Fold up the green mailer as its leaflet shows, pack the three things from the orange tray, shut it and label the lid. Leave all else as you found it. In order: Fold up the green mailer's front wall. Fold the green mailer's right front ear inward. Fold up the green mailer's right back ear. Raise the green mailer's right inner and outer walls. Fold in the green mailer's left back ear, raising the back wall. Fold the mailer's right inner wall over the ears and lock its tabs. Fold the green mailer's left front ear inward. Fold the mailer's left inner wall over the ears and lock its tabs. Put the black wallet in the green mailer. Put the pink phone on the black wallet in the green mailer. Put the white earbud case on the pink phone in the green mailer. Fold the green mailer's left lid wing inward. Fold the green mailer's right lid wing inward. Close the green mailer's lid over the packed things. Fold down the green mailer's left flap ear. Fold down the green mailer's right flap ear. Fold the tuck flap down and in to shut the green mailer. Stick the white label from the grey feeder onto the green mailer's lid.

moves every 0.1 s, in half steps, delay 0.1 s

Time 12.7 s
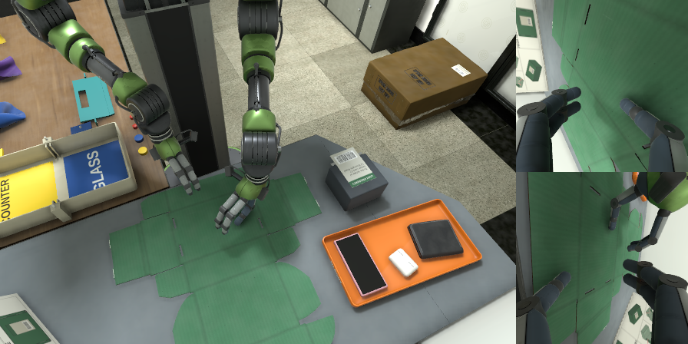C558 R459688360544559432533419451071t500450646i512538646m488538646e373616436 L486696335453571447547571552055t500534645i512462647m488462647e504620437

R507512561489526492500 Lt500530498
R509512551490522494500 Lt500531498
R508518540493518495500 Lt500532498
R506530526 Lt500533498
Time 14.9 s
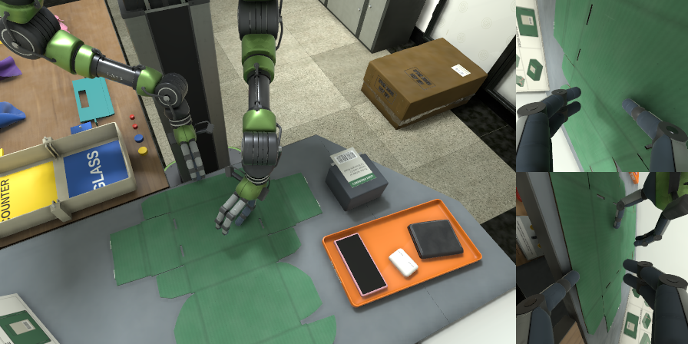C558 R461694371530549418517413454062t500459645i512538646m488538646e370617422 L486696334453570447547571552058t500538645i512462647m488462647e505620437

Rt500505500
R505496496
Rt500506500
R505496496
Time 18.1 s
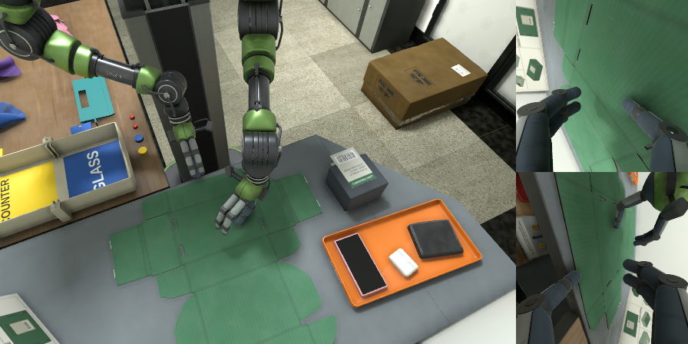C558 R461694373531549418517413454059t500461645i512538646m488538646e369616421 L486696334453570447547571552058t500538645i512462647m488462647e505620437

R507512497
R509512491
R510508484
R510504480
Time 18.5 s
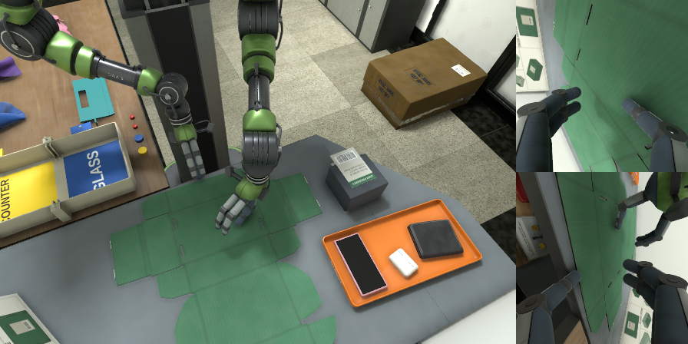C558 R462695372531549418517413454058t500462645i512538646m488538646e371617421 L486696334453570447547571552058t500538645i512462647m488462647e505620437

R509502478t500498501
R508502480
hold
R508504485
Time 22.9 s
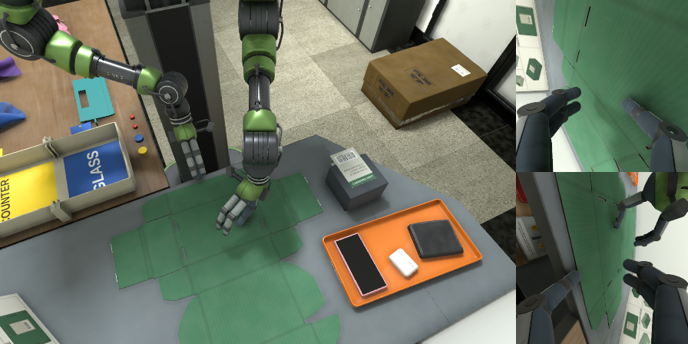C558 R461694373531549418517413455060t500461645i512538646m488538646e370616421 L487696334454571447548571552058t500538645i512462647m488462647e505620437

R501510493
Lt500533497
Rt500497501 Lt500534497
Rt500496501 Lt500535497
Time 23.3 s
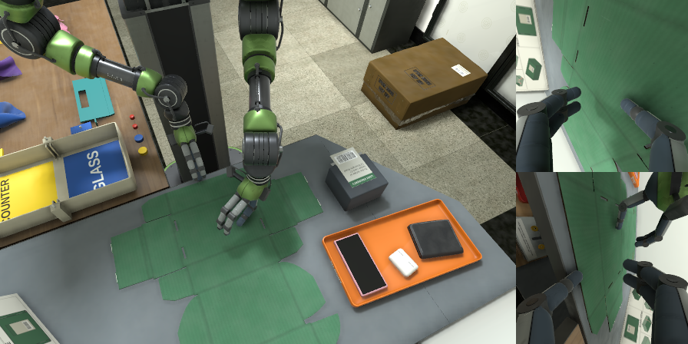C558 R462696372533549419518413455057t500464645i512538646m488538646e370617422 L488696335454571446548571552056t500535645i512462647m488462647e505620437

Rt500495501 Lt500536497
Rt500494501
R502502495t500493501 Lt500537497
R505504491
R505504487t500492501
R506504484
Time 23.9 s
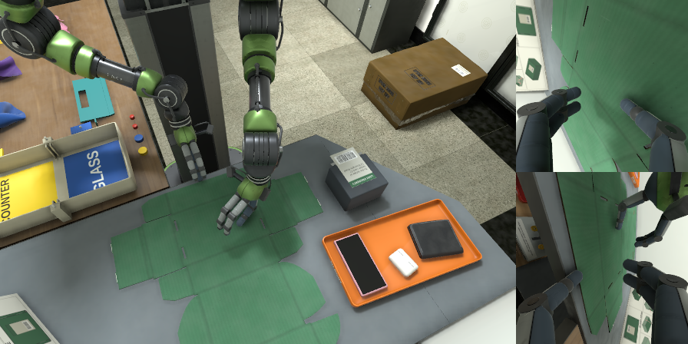C558 R462696371533549419518413455057t500464645i512538646m488538646e370617422 L488696335454571446548571552055t500535645i512462647m488462647e505620437

R507504481t500492501
R507506479t500492501
R509506478t500492501
R507508479
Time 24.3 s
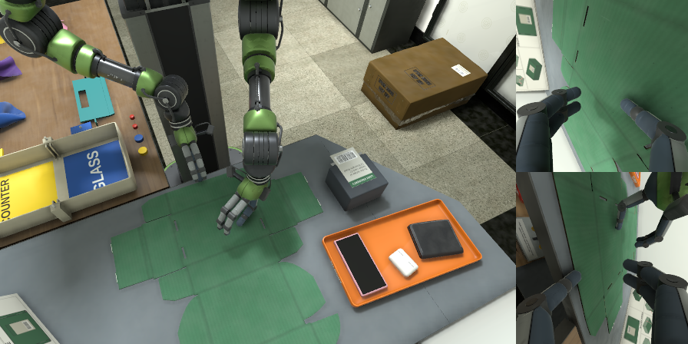C558 R462695371532550420518414453060t500461645i512538646m488538646e371617423 L487696335454570446548571551056t500535645i512462647m488462647e505620437

hold
hold
R507508481
R507506481
R507504481
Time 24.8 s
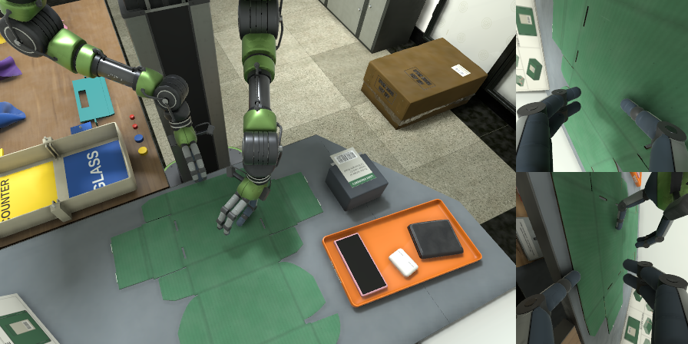C558 R462695370532551420519414452060t500460645i512538646m488538646e371617424 L487696335454570446548571551056t500535645i512462647m488462647e505620437

R507502481t500495501
hold
R506504484t500497501
R506502484t500499502
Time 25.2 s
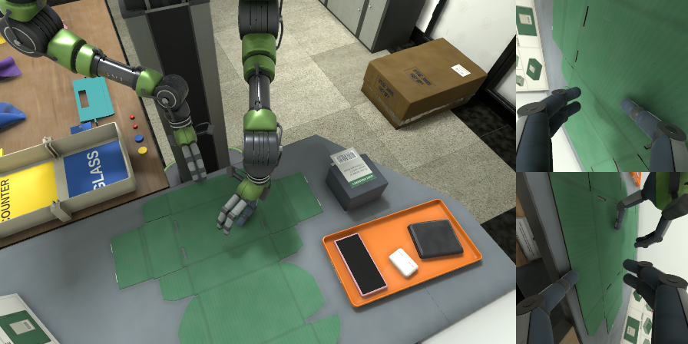C558 R462694370532551420519414453063t500457645i512538646m488538646e371617424 L487696335454570446548571552056t500535645i512462647m488462647e505620437

Rt500500502
R506502484
R506502484t500502501
R506500486t500503501
R506500486t500505500
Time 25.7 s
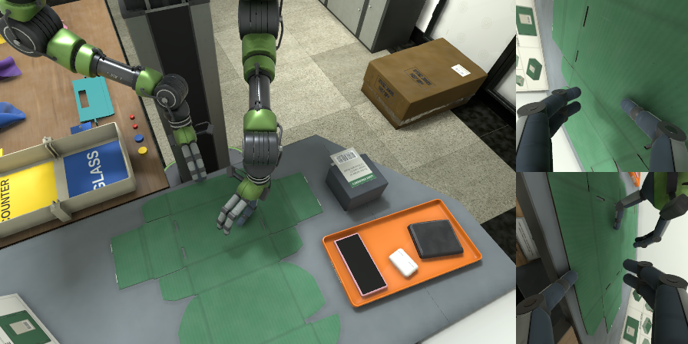C558 R462694370532551420519414453065t500455646i512538646m488538646e371617424 L487696334454570446548571552056t500535645i512462647m488462647e505620437

R506500486t500506500
Rt500508500
Rt500509500
Rt500510500
Rt500511500
Rt500512499
Rt500513499
R507498488t500514499
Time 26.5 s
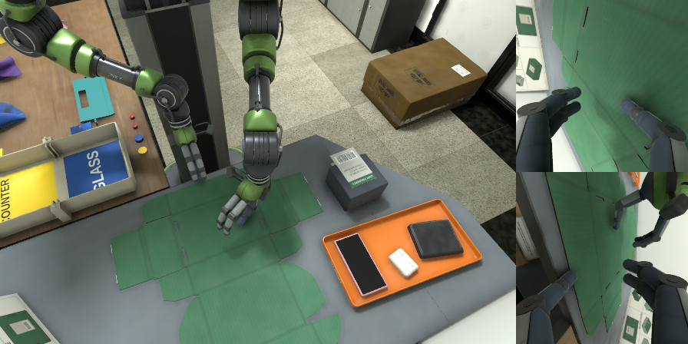C558 R462694369532551420519414453064t500456646i512538646m488538646e371617424 L487696334454570446548571552056t500535645i512462647m488462647e505620437

Rt500514499
R507496488t500514499 L496530515
R509494487t500515499
R509494487
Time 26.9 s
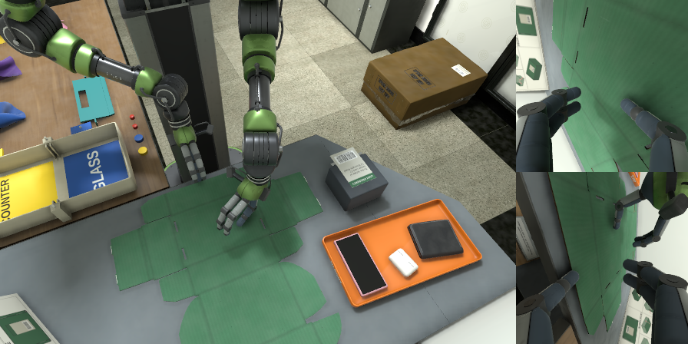C558 R462693370532551420519414453062t500459645i512538646m488538646e371617424 L487696334454570446548571552056t500535645i512462647m488462647e505620437

R509494487t500514499
R509494487t500514499
R509492487
R511492486
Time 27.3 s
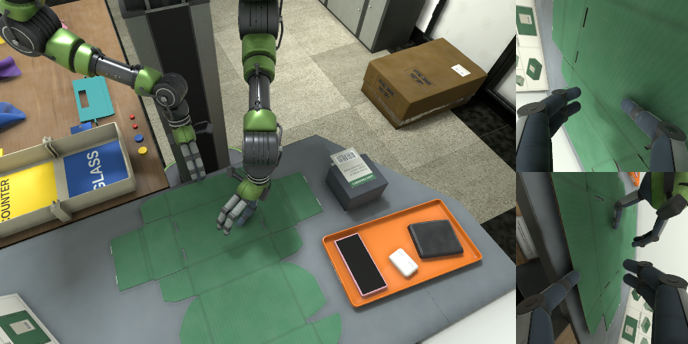C558 R462692370532551420519414453060t500461645i512538646m488538646e370616424 L487696334454570446548571551056t500535645i512462647m488462647e505620437

R511490486t500514499
Rt500513500
hold
hold
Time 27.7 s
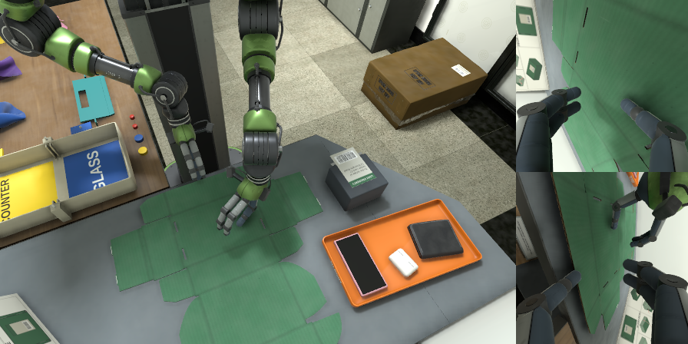C558 R462691370532551420519414453059t500461646i512538646m488538646e370616424 L487696334454570446548571551056t500535645i512462647m488462647e505620437

R510498484
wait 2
R512490483
R514482478t500512499
R516474472
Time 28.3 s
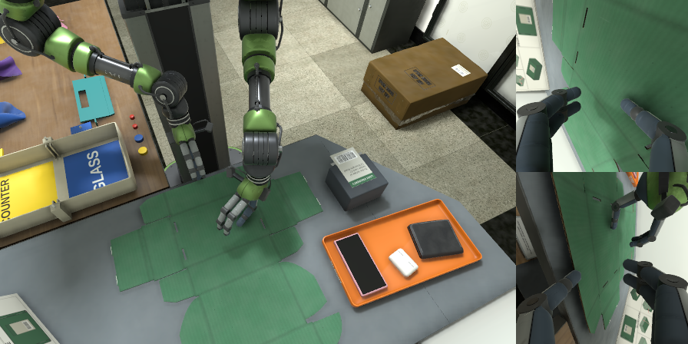C558 R462690369532551420519414453059t500461646i512538646m488538646e370616424 L487696334454570446548571551056t500535645i512462647m488462647e505620437

R518468469
R520464464
R523466460
R525468455t500507499
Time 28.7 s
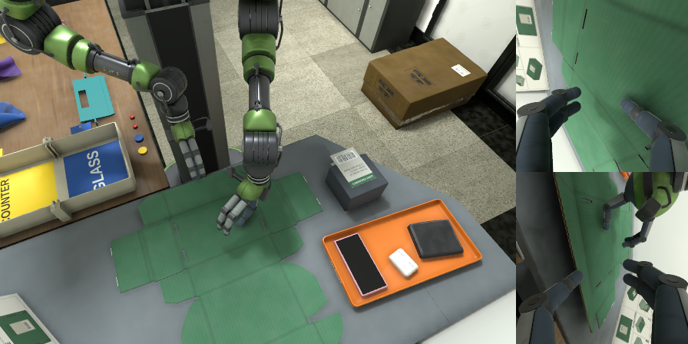C558 R463685367532551420519414453053t500467645i512538646m488538646e370616425 L487696334454570446548571551056t500535645i512462647m488462647e505620437

R521478461t500502500
R500500504t500493501
R480526550t500490501
R473558564t500491501
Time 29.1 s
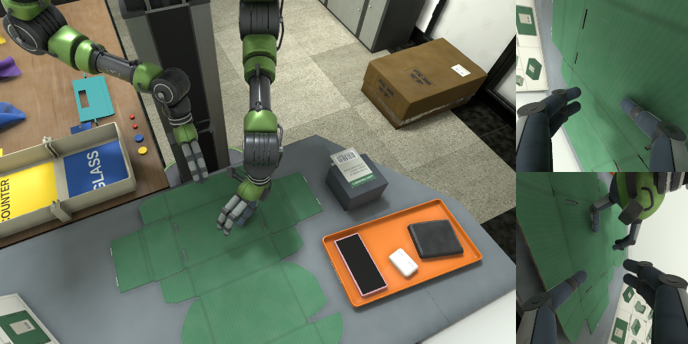C558 R465684365532549419518413455054t500466645i512538646m488538646e371616426 L488696334454571446548571552056t500535645i512462647m488462647e505620438

R478576551
R489562528t500497500
hold
hold
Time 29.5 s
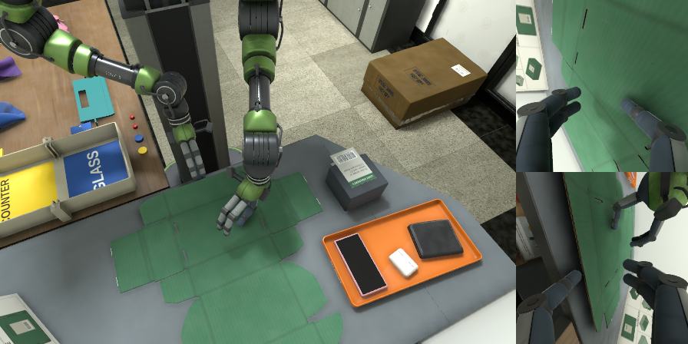C558 R462694371532548419518412455060t500461646i512538646m488538646e369616422 L488696334454571446548571552056t500535645i512462647m488462647e505620437

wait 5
R500500500
hold
hold
R500506487500496500500
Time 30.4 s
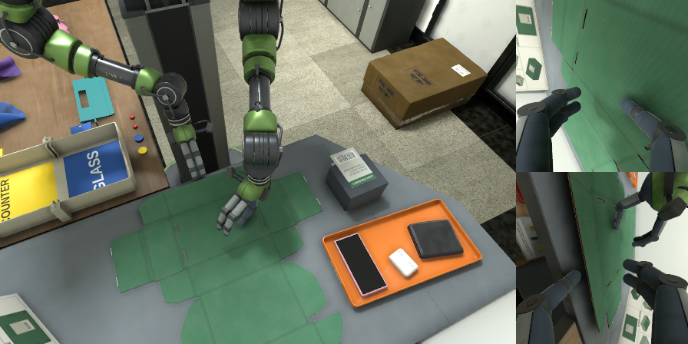C558 R462694372533548419518413455060t500461646i512538646m488538646e369616422 L488696334454571446548571552056t500535645i512462647m488462647e505620437

R502508472
R508506456500496500500
R515498448500494500500
R513478454503480501500
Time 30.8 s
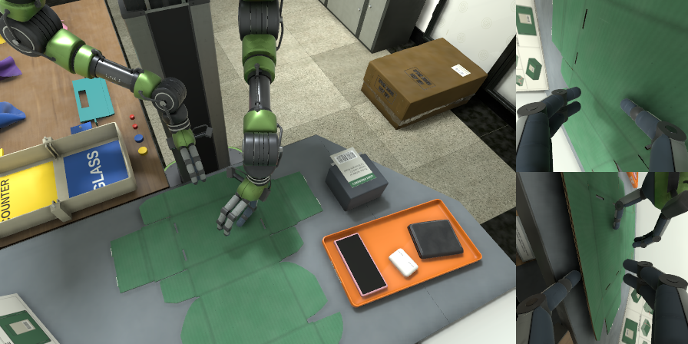C558 R463695366535548420519413455060t500461646i512538646m488538646e372617425 L488696334454571446548571552056t500535645i512462647m488462647e505620437

R508456461506466504500
R502444453512462507500t500501500
R496444437520468513500t500503500
R497456419524476517500
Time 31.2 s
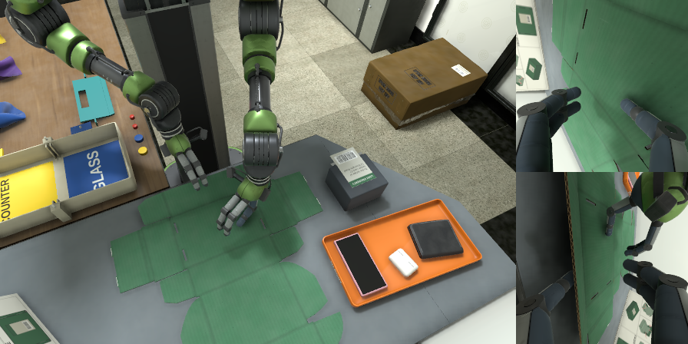C558 R463687358547555431531417454065t500456646i512538646m488538646e374616434 L488696334454570446548571552056t500535645i512462647m488462647e505620437

R499470410525480519500t500507500
R499484411522484518500t500508499
R499498420516486515500t500509499
R495508429510492511500
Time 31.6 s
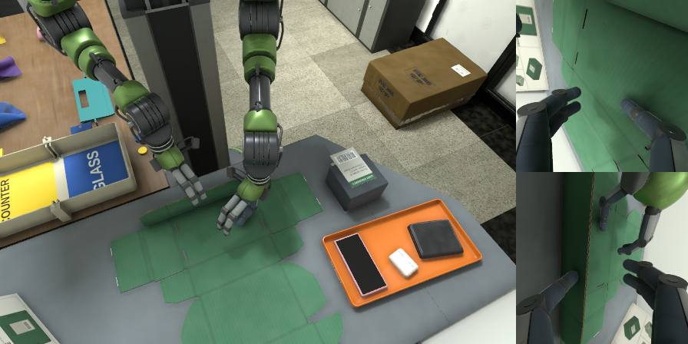C558 R463684345548569445544427447062t500459645i512538646m488538646e388620431 L488696334454570446548571552056t500535645i512462647m488462647e505620438

R489514441504494505500t500507500
R474510475501478502500t500506500
R460502513498458501500
R450500540498444501500
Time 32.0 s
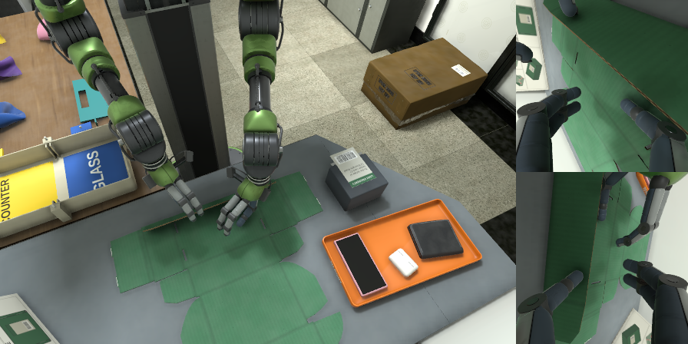C558 R459685340552571452551429451055t500466645i512538646m488538646e392621429 L488696334454571446548571552056t500535645i512462647m488462647e505620437

R446506548498438501500t500499501
R443516543498436501500t500498501
R438522532498434501500t500497501
R422524513499434503500t500497500
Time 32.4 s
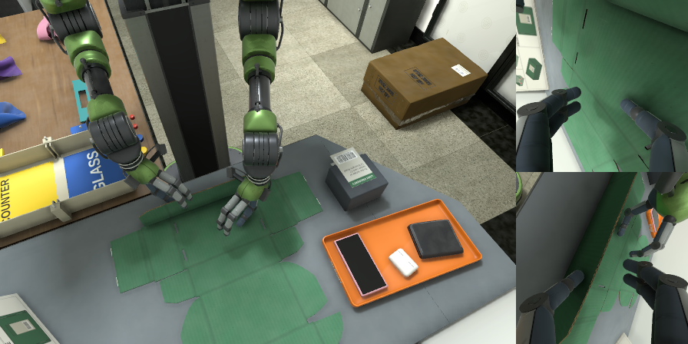C558 R450687348566570474565429474056t500464646i512538646m488538646e393619436 L488696334454571446548571552056t500535645i512462647m488462647e505620437

R415520490500434504500t500497500
R446506453502436508500
R495490425501440511500
R545484427500442509500t500499500
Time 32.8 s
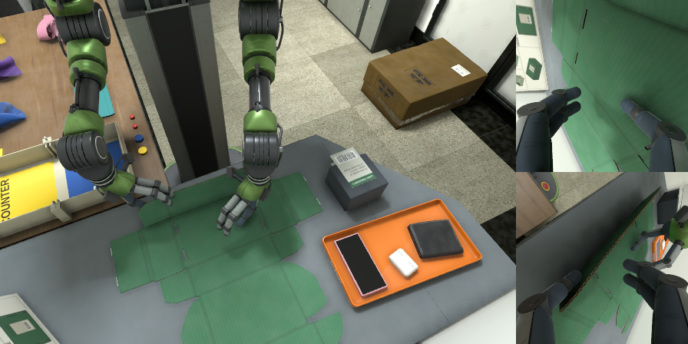C558 R440689343569572500572431500060t500461646i512538646m488538646e399621426 L488696334454570446548571552056t500535645i512462647m488462647e505620437

R577488452499446507500
R591498496499450503500
R593508531498456501500
R576520556500466500500
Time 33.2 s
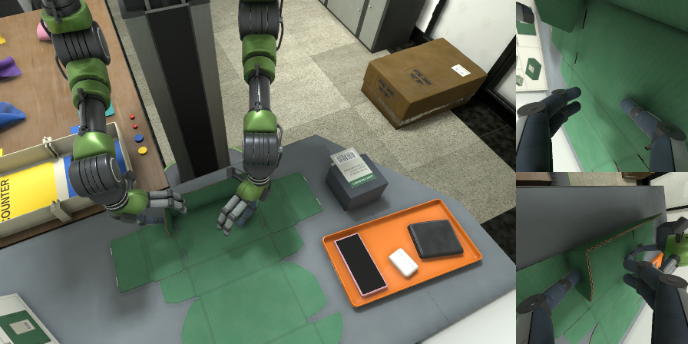C558 R453688340564574520571433522061t500460646i512538646m488538646e402622413 L488696334454571446548571552056t500535645i512462647m488462647e505620438

R555528567500478500500
R529526555t500502499
R512520539
hold
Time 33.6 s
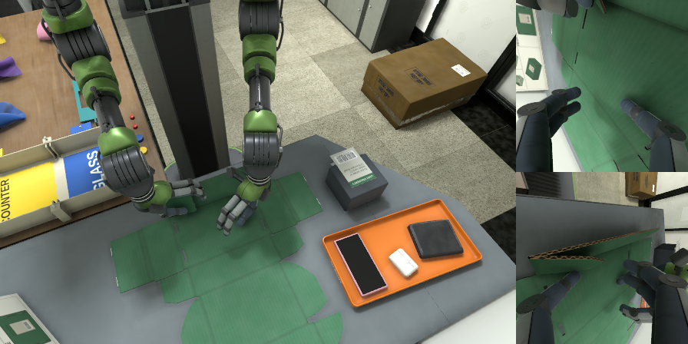C558 R460692349561575526569434529059t500461645i512538646m488538646e401622416 L488696334454571446548571552056t500535645i512462647m488462647e505620437

hold
hold
R501502502t500500501
Rt500499501
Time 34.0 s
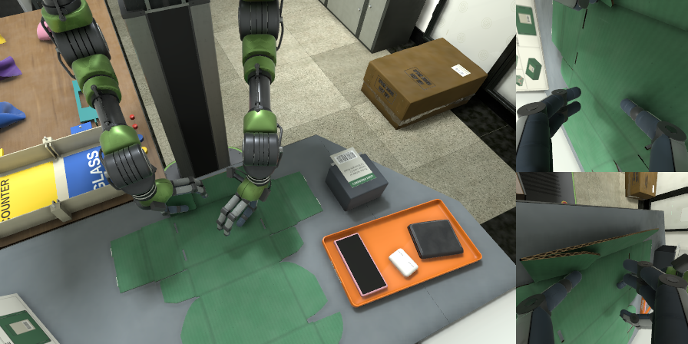C558 R460692350561575526569433529059t500462645i512538646m488538646e401622416 L488696334454571446548571552056t500535645i512462647m488462647e505620438

R500498500502500499500
R495484485503500496500
R489468468503500492500
R470454452505502487500t500499500
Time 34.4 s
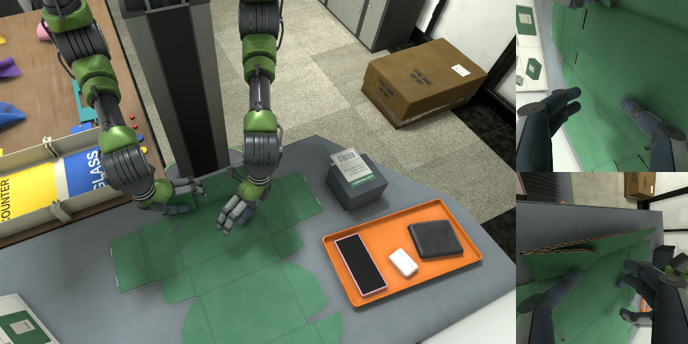C558 R459690348563573527567432529059t500461646i512538646m488538646e401622415 L488696334454571446548571552056t500535645i512462647m488462647e505620437

R450450447506504486500t500499500
R425456452508506480500
R415468461509508478500
R433480477
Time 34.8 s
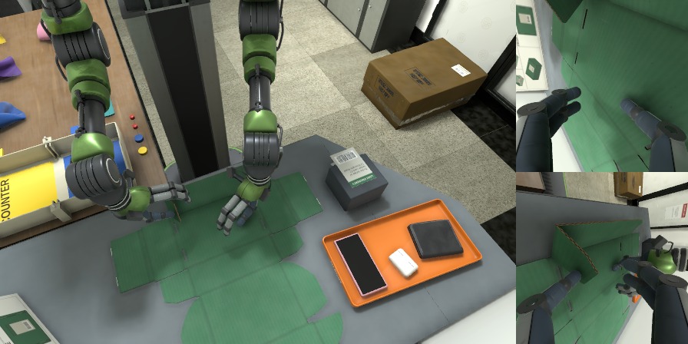C558 R449682340571565528560424523060t500461646i512538646m488538646e401622412 L488696334454571446548571552056t500535645i512462647m488462647e505620438

R463490489503504492500
R489498496
hold
R502500499500500500500
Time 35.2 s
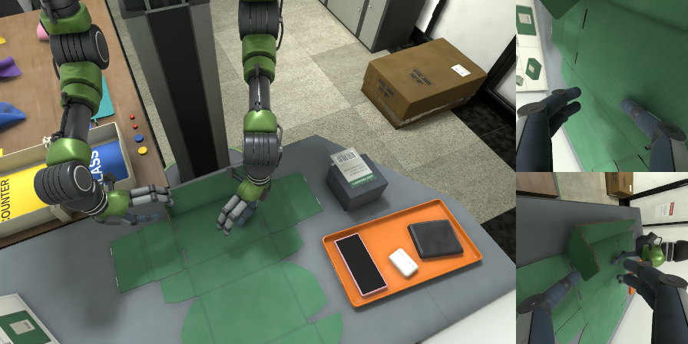C558 R444681338574562527558421521060t500461646i512538646m488538646e401622411 L488696334454571446548571552056t500535645i512462647m488462647e505620438

hold
R498502487501508497500
R491510449502528495500
R482516409502552490500
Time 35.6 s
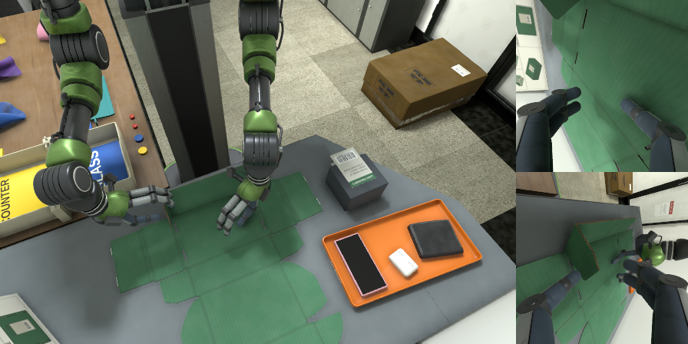C558 R444682336576560524558420518060t500461646i512538646m488538646e401621410 L488696334454571446548571552056t500535645i512462647m488462647e505620438

R476520381503566488500
R479524370502566486500
R496532368500546487500
R514538369499526489500
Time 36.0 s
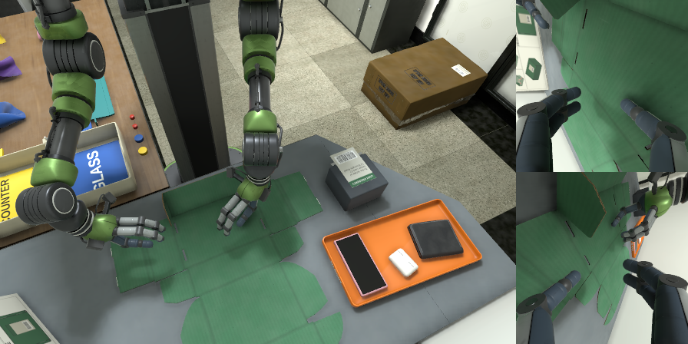C558 R441686314584554496553416497060t500461646i512538646m488538646e401620399 L488696334454571446548571552056t500535645i512462647m488462647e505620438

R524542371497510490500
R527542380498504492500
R521540419499502494500
R515538462
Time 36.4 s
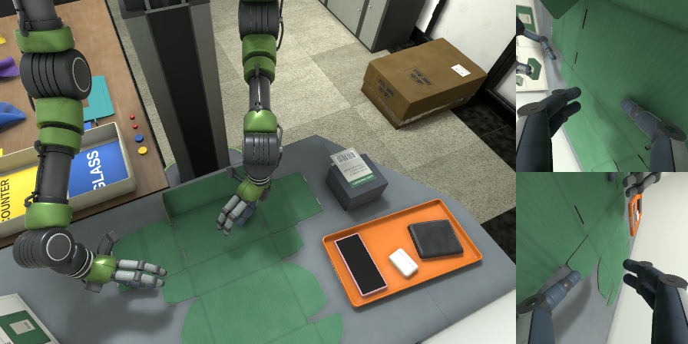C558 R445692293587548492548412495060t500461646i512538646m488538646e402612374 L488696334454571447548571552056t500535645i512462647m488462647e505620438

R514528498
R518514509
R521506512t500499500
R521504512t500498500
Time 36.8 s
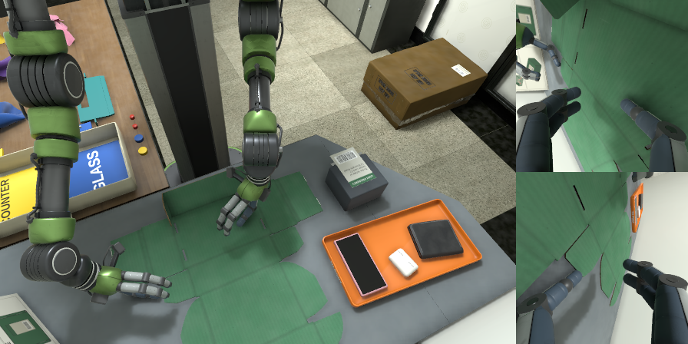C558 R447695293587548491548412495058t500463645i512538646m488538646e403610371 L487696334454571446548571552056t500535645i512462647m488462647e505620438

R519502511
R517500512t500498500
R514500511t500499501
R514498511
